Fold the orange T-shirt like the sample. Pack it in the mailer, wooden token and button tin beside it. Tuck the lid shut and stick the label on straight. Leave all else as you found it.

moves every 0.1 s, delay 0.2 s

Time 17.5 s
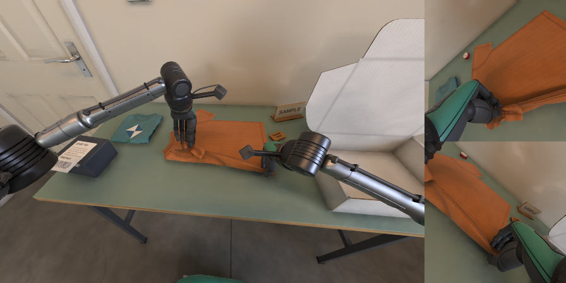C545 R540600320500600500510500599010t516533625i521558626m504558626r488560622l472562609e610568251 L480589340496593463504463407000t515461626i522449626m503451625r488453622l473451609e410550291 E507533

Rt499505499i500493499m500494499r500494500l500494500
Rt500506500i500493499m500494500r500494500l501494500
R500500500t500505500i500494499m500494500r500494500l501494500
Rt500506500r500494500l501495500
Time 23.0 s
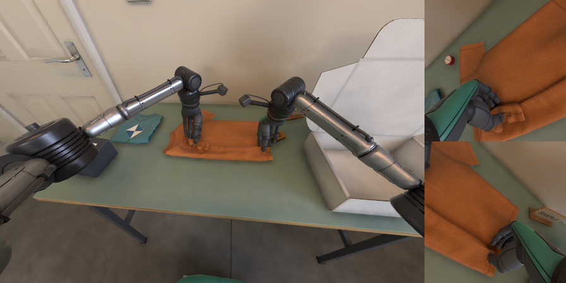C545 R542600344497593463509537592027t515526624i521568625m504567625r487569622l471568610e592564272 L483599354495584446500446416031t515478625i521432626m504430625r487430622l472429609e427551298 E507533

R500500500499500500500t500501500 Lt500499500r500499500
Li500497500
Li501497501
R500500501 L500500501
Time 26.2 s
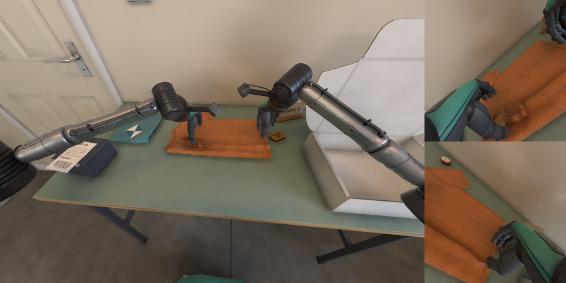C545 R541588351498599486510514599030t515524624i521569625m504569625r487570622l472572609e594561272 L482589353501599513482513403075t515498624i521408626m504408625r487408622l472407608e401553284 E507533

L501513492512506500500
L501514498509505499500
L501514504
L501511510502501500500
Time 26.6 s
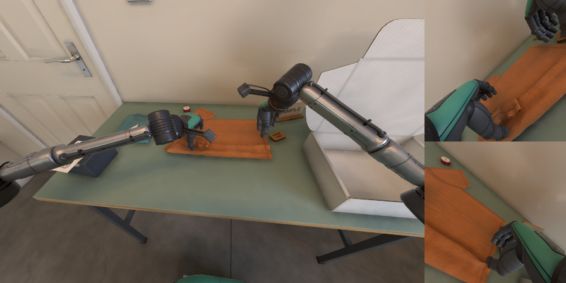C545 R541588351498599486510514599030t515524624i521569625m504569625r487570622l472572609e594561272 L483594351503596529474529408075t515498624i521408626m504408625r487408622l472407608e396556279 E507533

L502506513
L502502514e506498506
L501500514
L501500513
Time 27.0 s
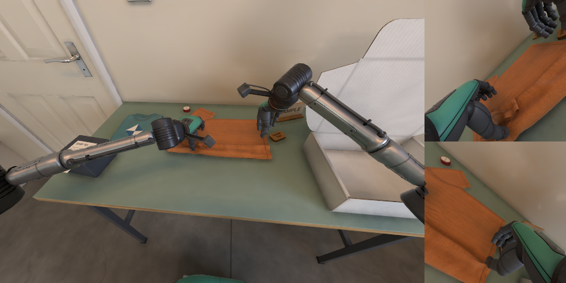C545 R541588351498599486510514599030t515524624i521569625m504569625r487570622l472572609e594561272 L483597356503595531473531409075t515499624i521408626m504408625r487408622l472407608e398557280 E507533

L502500512
L501500508
hold
hold
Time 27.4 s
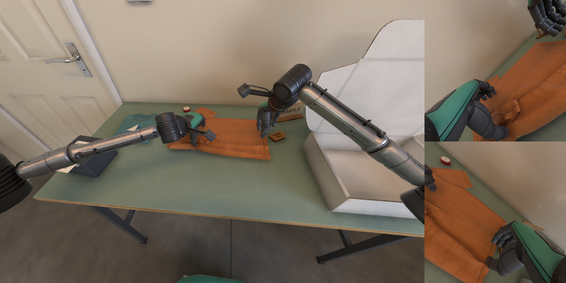C545 R541588351498599486510514599030t515524624i521569625m504569625r487570622l472572609e594561272 L484597361503595531473530409075t515499624i521408626m504408625r487408622l472407608e400557282 E507533

hold
Lt500499500
L500500498
L499500495
L499500493
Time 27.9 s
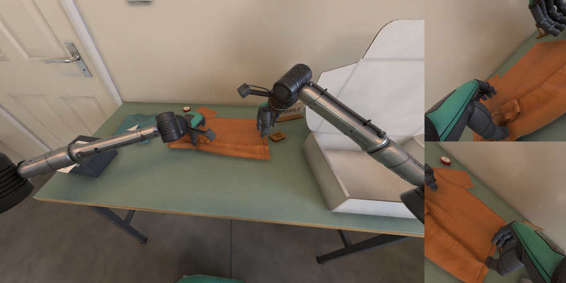C545 R541588351498599486510514599030t515524624i521569625m504569625r487570622l472572609e594561272 L484597361503595531473531409075t515498624i521408626m504408625r487408622l472407608e400557282 E507533

L499500491
L499500490t499500500
L498500490
L499500490t500501500
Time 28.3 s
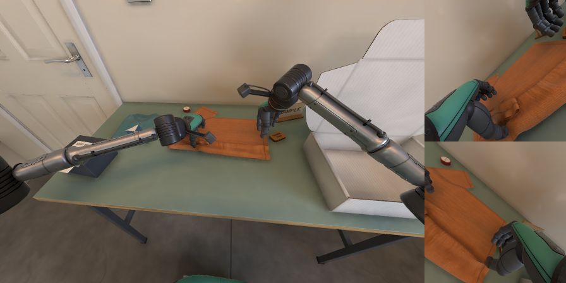C545 R541588351498599486510514599030t515524624i521569625m504569625r487570622l472572609e594561272 L484597357503595531473531409074t515497624i521408626m504408625r487408622l472407608e399557281 E507533

L499500490
L499500490
L499500491
L499498494t500502501
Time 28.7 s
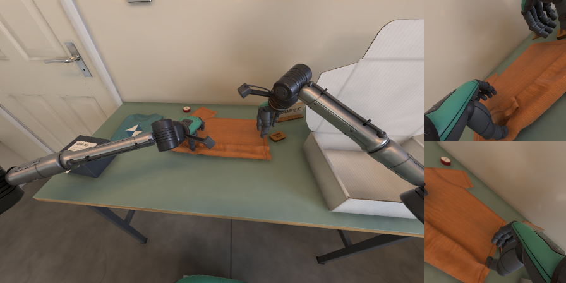C545 R541588351498599486510514599030t515524624i521569625m504569625r487570622l472572609e594561272 L483598353503595531473531409074t515497624i521408626m504408625r487408622l472407608e397557279 E507533

L500496497
L500494500
L500493500t501501500
L500494500t501500499
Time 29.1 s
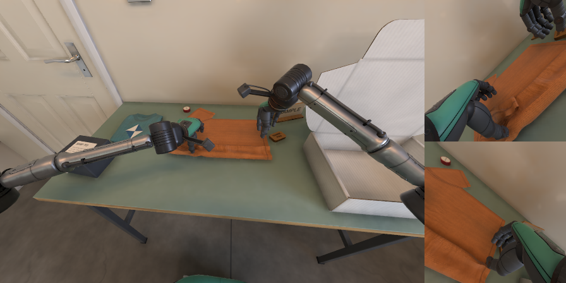C545 R541588351498599486510514599030t515524624i521569625m504569625r487570622l472572609e594561272 L483596352503595531473531409075t515499625i521408626m504408625r487408622l472407608e396557279 E507533

Lt500499499
hold
L500499500
hold
L500499501
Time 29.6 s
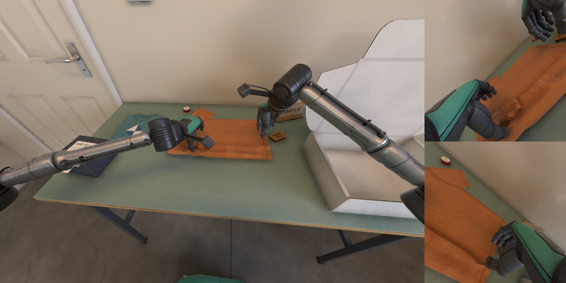C545 R541588351498599486510514599030t515524624i521569625m504569625r487570622l472572609e594561272 L483595352503595531473531409075t515498624i521408626m504408625r487408622l472407608e396556279 E507533

L501500504
L501500507
L501500509
L501500509
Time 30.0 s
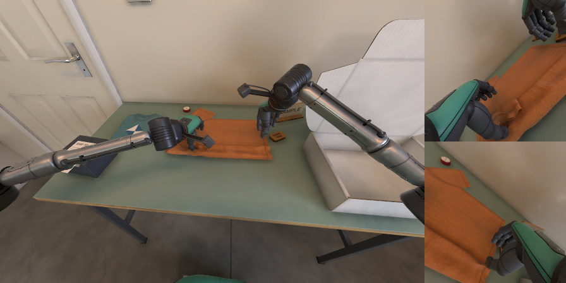C545 R541588351498599486510514599030t515524624i521569625m504569625r487570622l472572609e594561272 L483595353503595531473531409075t515498624i521408626m504408625r487408622l472407608e397557279 E507533

L501500510e504497505
L501500511
L501500511
L501500511
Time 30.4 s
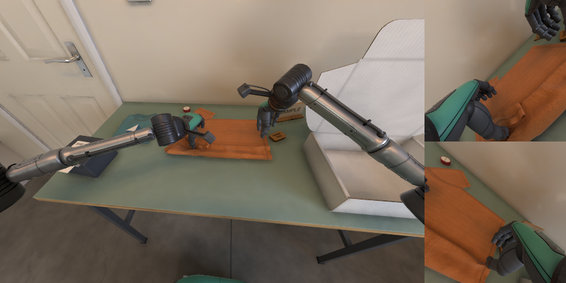C545 R541588351498599486510514599030t515524624i521569625m504569625r487570622l472572609e594561272 L483595357503595531473531409075t515498624i521408626m504408625r487408622l472407608e399556281 E507533

L501498511
L502496510
L502494509
L502493508
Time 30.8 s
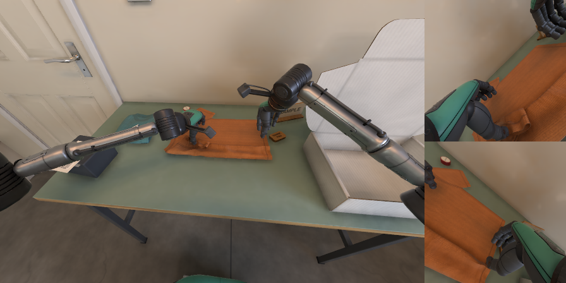C545 R541588351498599486510514599030t515524624i521569625m504569625r487570622l472572609e594561272 L484595361503595531473530409075t515498624i521408626m504408625r487408622l472407608e401556283 E507533

L502494508
L502495507
L502495507
L501496505
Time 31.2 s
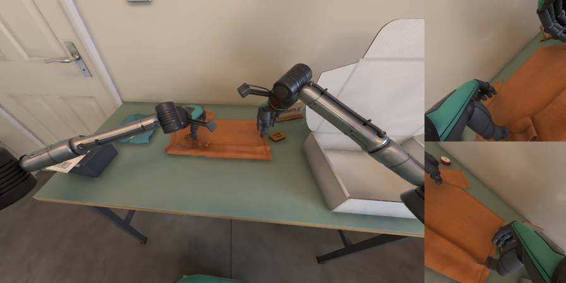C545 R541588351498599486510514599030t515524624i521569625m504569625r487570622l472572609e594561272 L485592365503595531473531409075t515498624i521408626m504408625r487408622l472407608e403555285 E507533

hold
hold
hold
hold
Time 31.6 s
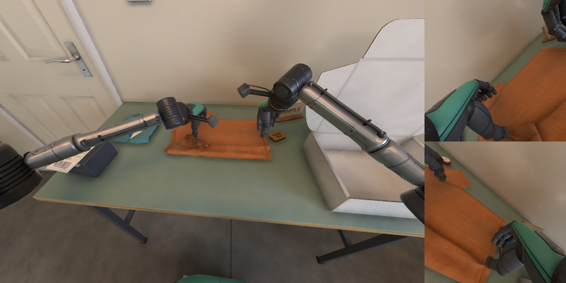C545 R541588351498599486510514599030t515524624i521569625m504569625r487570622l472572609e594561272 L485591367504595531473531409075t515498624i521408626m504408625r487408622l472407608e403555285 E507533

hold
L499496498t500494500i500505500m500506500r500505500l500505502
L497492496499500500500t500488500i500511500m500511500r500511500l500511502
L496489495t500488500i500511500m500512500r500512500l500512501
L496490494499500500500t500489500i500511500m500512500r500512500l500511500
L496494492t500490500i500512500m500512500r500512500l500509499
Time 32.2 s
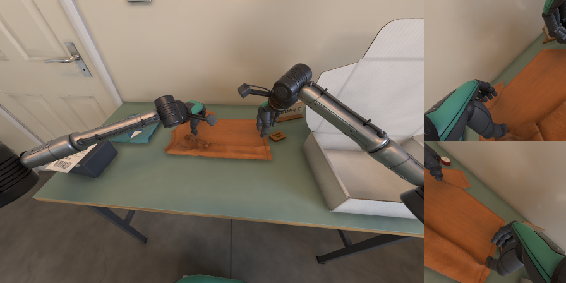C545 R541588351498599486510514599030t515524624i521569625m504569625r487570622l472572609e594561272 L484589365503595530473530408056t515488624i521418626m504418625r487417622l473417610e402554285 E507533

L495497490499500500500t500491500i500511500m500510500r500505500l500504500
L495499487498500500500t500496500i500506500m500505500r500505500l500504500
L495500484t500497500i500503500m500502500r500503500l500503500
L495501482498500501500t500501500e491496494
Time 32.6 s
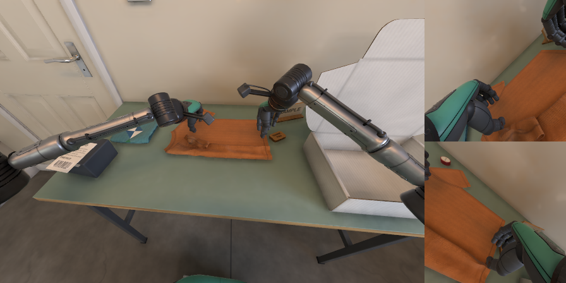C545 R541588351498599486510514599030t515524624i521569625m504569625r487570622l472572609e594561272 L482587361504596529473529408033t515478624i521430626m504430625r487427622l473425609e399553283 E507533

L495502482t500495499i500504499m500502500l500502500e491495494
L496502485t500498500i499500500m500501500
L497502488499500500500t500497500i500501500
L498504492498500500500t500500501i500498500m500499500
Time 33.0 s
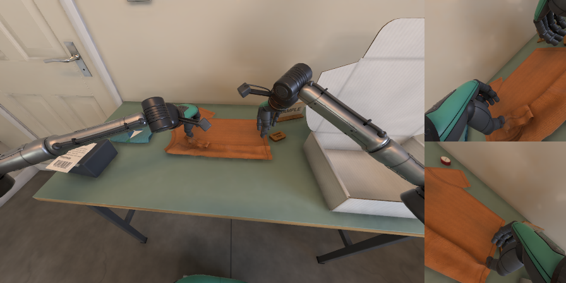C546 R541588351498599486510514599030t515524624i521569625m504569625r487570622l472572609e594561272 L480588354503596527473527408028t515476624i521433625m504431625r487430622l472428609e396552280 E507533

L499505496
L500508498i500499500
L500511498
L500513498
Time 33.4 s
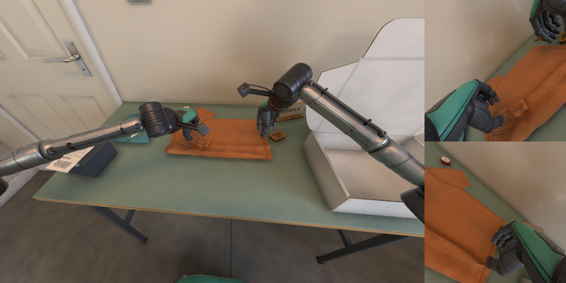C546 R541588351498599486510514599030t515524624i521569625m504569625r487570622l472572609e594561272 L480590352503597526473525407030t515476625i521431625m504430625r487430622l472428609e395552279 E507533

L500514499
L500514499
L500512500
L500507500
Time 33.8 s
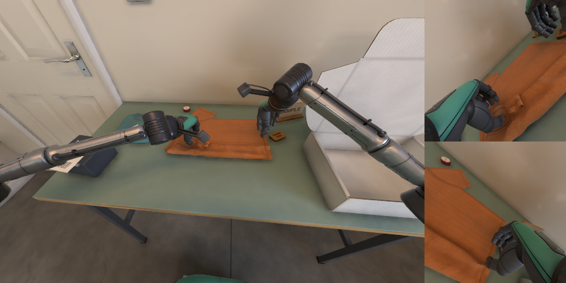C546 R541588351498599486510514599030t515524624i521569625m504569625r487570622l472572609e594561272 L480596352503597526473525407030t515476625i521431625m504430625r487430622l472428609e395554278 E507533

L500502500
hold
hold
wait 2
L500499500
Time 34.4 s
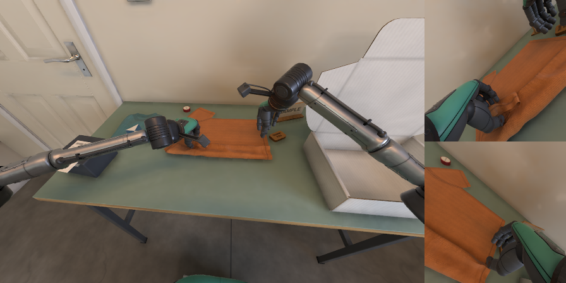C546 R541588351498599486510514599030t515524624i521569625m504569625r487570622l472572609e594561272 L480598352503597526473525407030t515476625i521431625m504430625r487430622l472428609e395555278 E507533

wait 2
L501499501t500493499i500505500m500505500r500505500l500505500
L501498502
L501498503i500505500m500505500r500506500l500505500
L501498503t500496500i500505500m500505500r500506500l500505500
L501498503i500505500m500505500r500506500l500505500
L501498503t500497500i500505500m500505500r500506500l500505500
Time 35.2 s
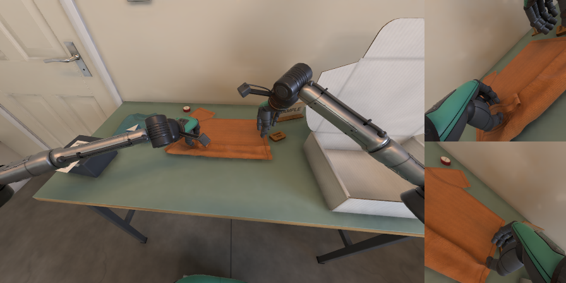C546 R541588351498599486510514599030t515524624i521569625m504569625r487570622l472572609e594561272 L480597353503597526473525407018t515469624i521436625m504436625r487436622l472433609e396555279 E507533

L501499503t500496500i500505500m500505500r500506500l500505500
L500499503t500496500i500505500m500505500r500506500l500505500
L500499503t500496500i500506500m500505500r500506500l500506500
L501498502t500496500i500506500m500505500r500506500l500506500
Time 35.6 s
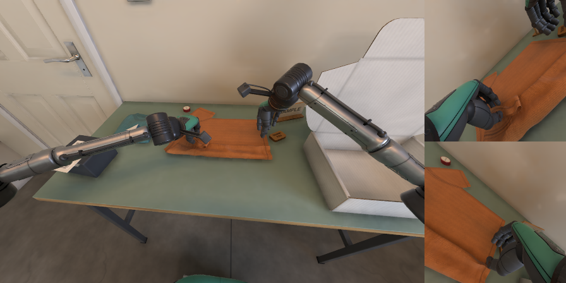C546 R541588351498599486510514599030t515524624i521569625m504569625r487570622l472572609e594561272 L481597354503597526473525407008t515466624i521442626m504442625r487443622l472440609e396555279 E507533

L501499501t500496500i500506500m500505500r500506500l500506500
Lt500496500i500506499m500505500r500505499l501506500
L500500500t500495500i500505499m500505500l501505500
Lt500494500m500505500
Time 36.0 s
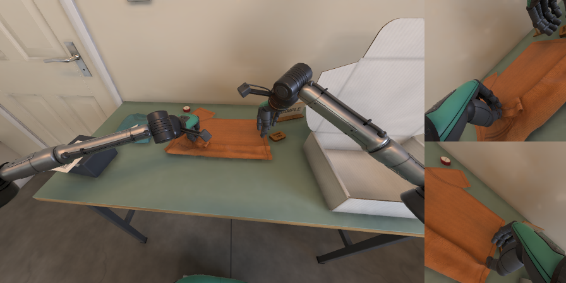C546 R541588351498599486510514599030t515524624i521569625m504569625r487570622l472572609e594561272 L481596355503597526473525407000t515461624i521449626m504448626r487451622l472447609e397555280 E507533

Lt500493499
Lt500492499
Lt501484494i499508497m501506496
L500499500t503471487i498515493m501510494
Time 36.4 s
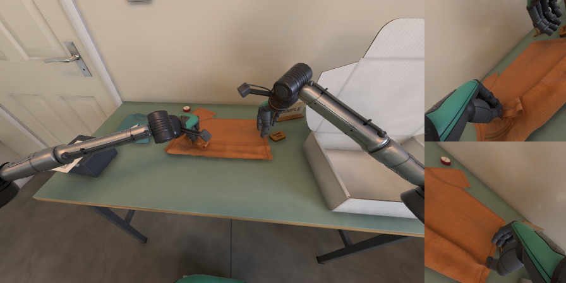C546 R541588351498599486510514599030t515524624i521569625m504569625r487570622l472572609e594561272 L481596355503597526473525407000t515461626i522450626m504450627r487453621l473451609e397555280 E507533

L500498502497500500500t504462479i497521490m501513492
L500497505494501501500
L501496507492502501500
L501496507491502501500
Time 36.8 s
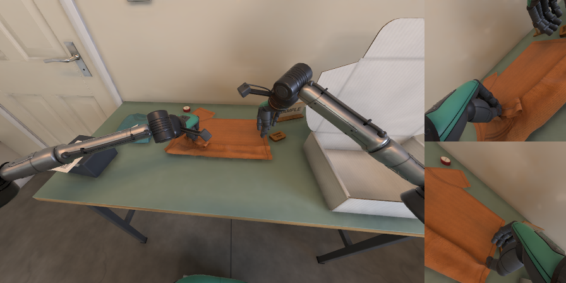C546 R541588351498599486510514599030t515524624i521569625m504569625r487570622l472572609e594561272 L481596355503597523473523407000t515458625i520450625m505449627r487453621l473451609e398555281 E507533

L501497508490502502500t504464480
L501498509489502502500
L501500510489502501500e512492512
L502500511489503501500
